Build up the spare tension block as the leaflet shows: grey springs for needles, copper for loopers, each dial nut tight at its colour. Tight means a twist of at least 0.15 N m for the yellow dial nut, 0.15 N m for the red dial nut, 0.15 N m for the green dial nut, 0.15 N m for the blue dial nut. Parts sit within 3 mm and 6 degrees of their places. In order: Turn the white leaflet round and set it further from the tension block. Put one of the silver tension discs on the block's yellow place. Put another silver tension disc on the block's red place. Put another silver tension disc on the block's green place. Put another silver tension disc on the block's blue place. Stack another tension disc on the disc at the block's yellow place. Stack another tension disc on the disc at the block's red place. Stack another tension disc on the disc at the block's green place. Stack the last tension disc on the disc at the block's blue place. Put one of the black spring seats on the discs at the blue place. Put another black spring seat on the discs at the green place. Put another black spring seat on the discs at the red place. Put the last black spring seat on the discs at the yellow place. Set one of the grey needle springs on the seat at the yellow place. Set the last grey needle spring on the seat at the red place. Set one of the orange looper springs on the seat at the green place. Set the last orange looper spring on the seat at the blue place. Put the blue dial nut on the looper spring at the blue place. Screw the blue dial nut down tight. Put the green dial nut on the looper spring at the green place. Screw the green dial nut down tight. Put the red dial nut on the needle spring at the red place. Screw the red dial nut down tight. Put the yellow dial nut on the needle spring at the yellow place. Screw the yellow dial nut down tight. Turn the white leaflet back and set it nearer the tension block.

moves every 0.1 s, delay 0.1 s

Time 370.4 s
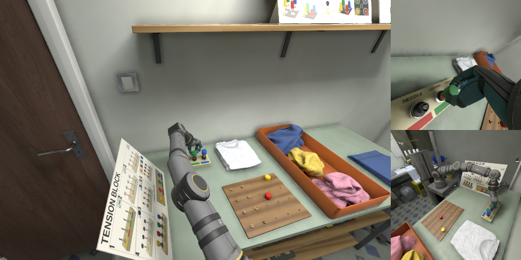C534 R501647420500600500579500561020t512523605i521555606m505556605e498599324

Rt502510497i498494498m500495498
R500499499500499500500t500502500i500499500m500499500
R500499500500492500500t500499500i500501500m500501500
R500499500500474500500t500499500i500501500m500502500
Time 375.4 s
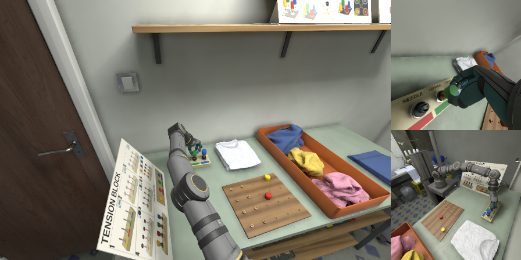C534 R501647420500600501579500561020t507524604i521555605m504557605e498599324

R502493499499498500500t501499500i500502500m500502500
R504483498t501498500i500502500m500503500
R514475495500498500500t503490500i500509500m500507500
R529475490500496500500t505492500i499507500m501505500
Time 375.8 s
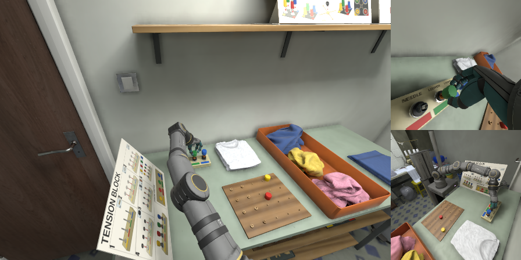C534 R502645420500600500578500562025t506521604i522558605m504559606e498598324

R544481484500494500500t505495500i499504500
R556488478500491500500i499500500
R563494475500490500500e503457473
R566498473500489500500i499500500
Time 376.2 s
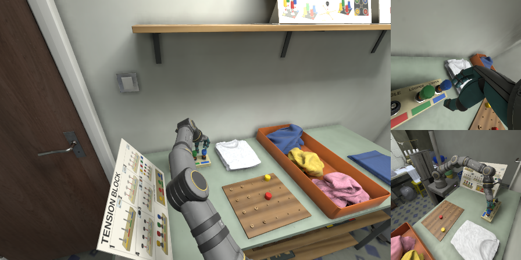C534 R513638415500600500574500567037t511514604i521564605m505564606e497586317

R567500472500489499500
R566501470500489499500
R564501468499489499500t501501500
R563500465499489500500
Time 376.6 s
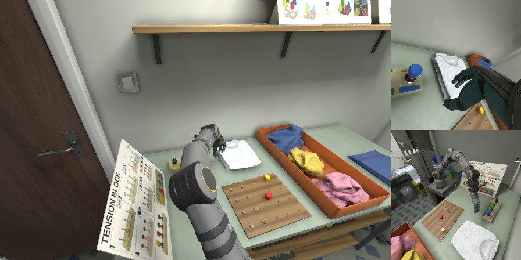C534 R535638406500600501565500576037t512514604i520564605m505564606e502573310

R561500462499489500500
R559500459500489500500
R556500456500489500500
R553500453500489500500
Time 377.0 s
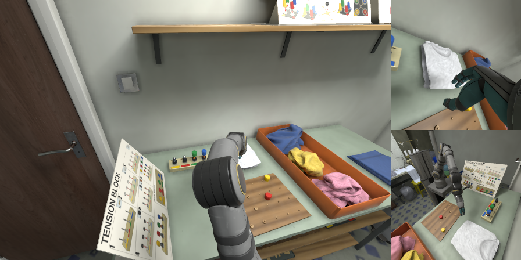C534 R554638394500600500555500584037t513515604i520564605m505564606e515562303

R551500451500489500500
R549500449500489500500
R545505452499489500500
R540514457499490499500
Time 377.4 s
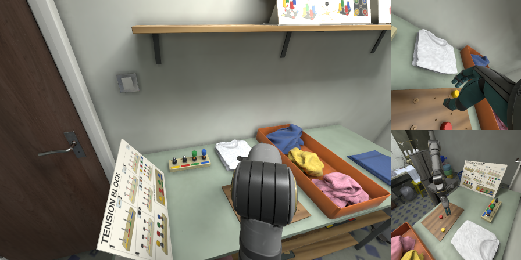C534 R571638378500600501544500590037t513515604i520564605m505564606e530554292

R531524467499491499500
R522532477500492499500
R513533487
R507529494500497500500
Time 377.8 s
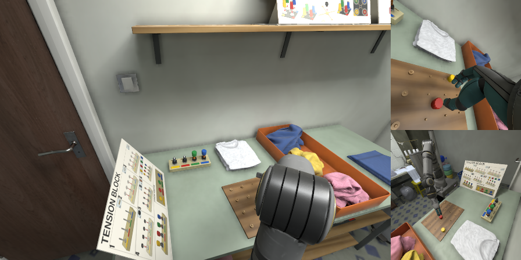C534 R582644366500600500534500594037t513515604i520564605m505564606e537553289

R503520497
R501511499
hold
hold
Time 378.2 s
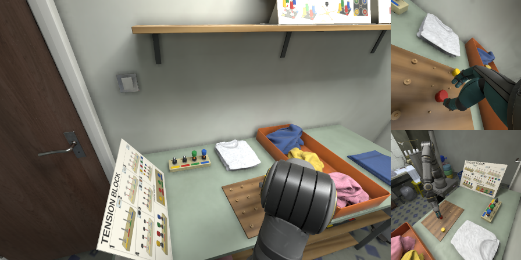C534 R584652364500600500532500595037t513515604i520564605m505564606e540555292

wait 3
R500500501
hold
hold
R500500501
hold
hold
R500508501
R501516501
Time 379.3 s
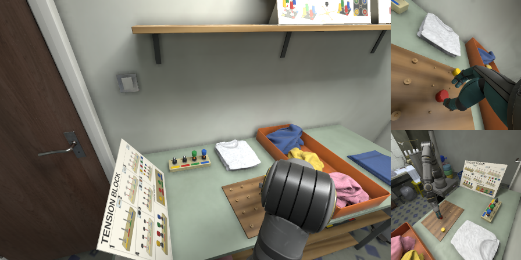C534 R584653364500600500532500595037t513515604i520564605m505564606e540555292

R501521500
R501521500
R500518500
R500514500
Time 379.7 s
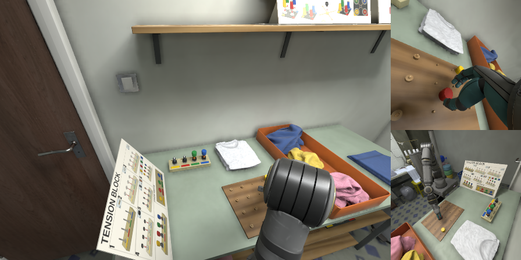C534 R584658364500600500532500595037t513515604i520564605m505564606e543557295

R500509500
hold
hold
hold
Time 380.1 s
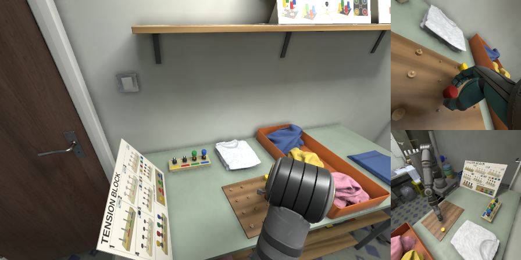C534 R584662364500600500532500595037t513515604i520564605m505564606e545558297

hold
Rt500505500i500496500m500494499
hold
Ri500496500m500495500
Rt500504500i500496500m500496500
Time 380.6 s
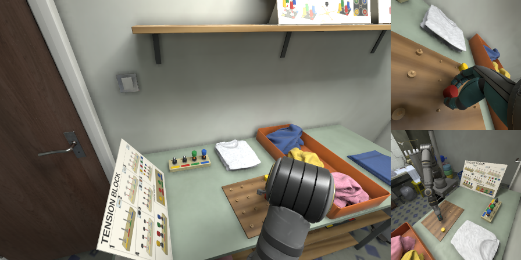C534 R584662364500600500532500595030t513518604i520561605m505560605e545558297

Ri500496500m500496500
Rt500504500i500496500m500495500
Rt500499500i500496500m500501500
Rt500501500i500499500m500499500
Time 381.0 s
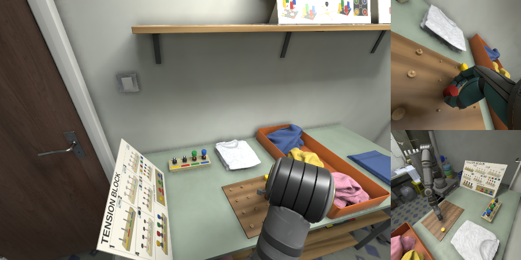C534 R584662364500600500532500595024t513520605i520557605m505556605e545558297

Rt500506499m500497499
Rt501511498i500498499m500495498
R500497501t501510498i499497499
R500491501i499496499m500495498
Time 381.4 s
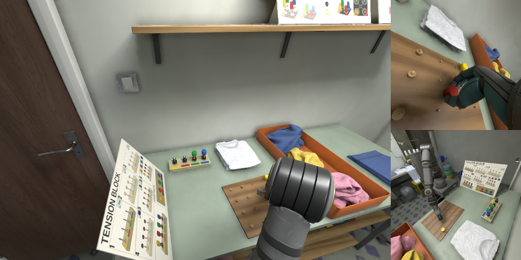C534 R584662364500600500532500595022t513521604i520556605m506556605e545558297

R499481501
R499472501500499500500
R496463504500496500500
R491456509500492500500
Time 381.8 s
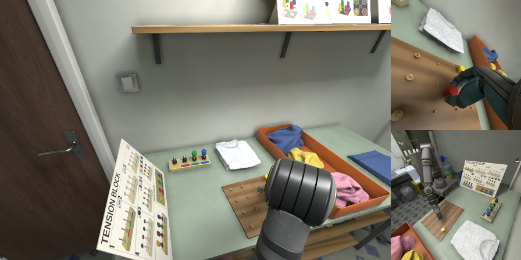C534 R584657364500600500531500595022t513522604i520556605m506556605e543556295

R482455518499488500500
R470459527499486500500
R460468537499484500500
R453480543500484500500
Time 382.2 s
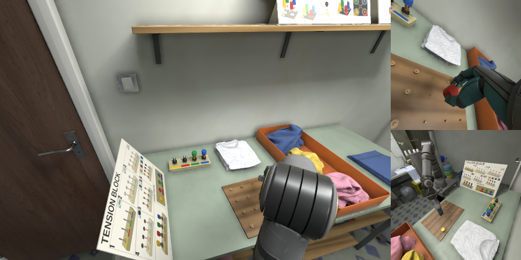C534 R579643369500600500521500598022t513522604i520556605m506556605e538554290

R450489547500483500500
R447496547500483500500
R445498546500483500500
R442500543500483501500t500510498i500495499m499494499e487513527
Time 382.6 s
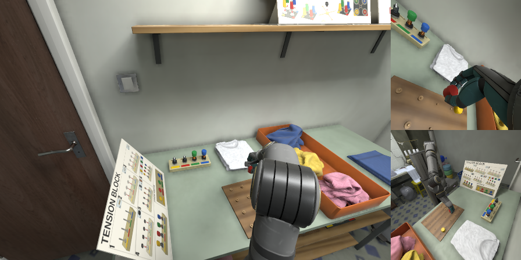C534 R564638384500600500502500600022t513522604i520556605m506556605e536555295

R441500540501483500500
R439500536501483500500t500512497m500494498
R437499533501483500500t500510497
R435499530500483501500t501509498i499496499m500495498
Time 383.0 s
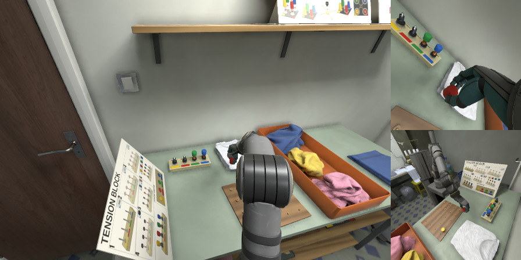C534 R545638397500600500483500598021t513522605i520556605m505556606e531559303

R434500527500483501500
R433500524500484500500t501510498
R432500521501484500500t501511497i499495499m500494498
R431500519501484500500t500509498i499496499m500495498
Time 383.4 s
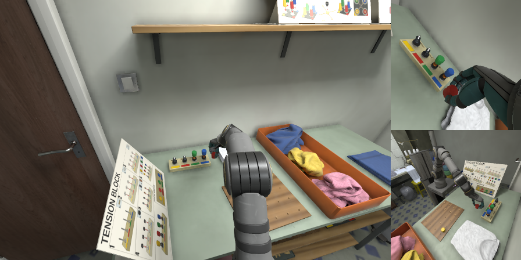C534 R523638407500600499464501593021t513521604i520556605m505556605e527564311

R434500518501484501500
R438500517500484501500
R445500515500487501500t500511497
R453501512500490500500t501512497i500495499m500494498
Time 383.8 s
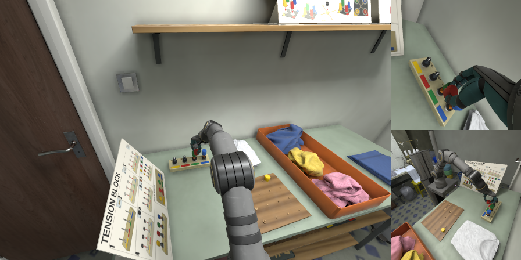C534 R504638413500600500450500586021t513521604i520556605m505556605e521571317

R464505509501493500500
R478510506
R490512503
hold
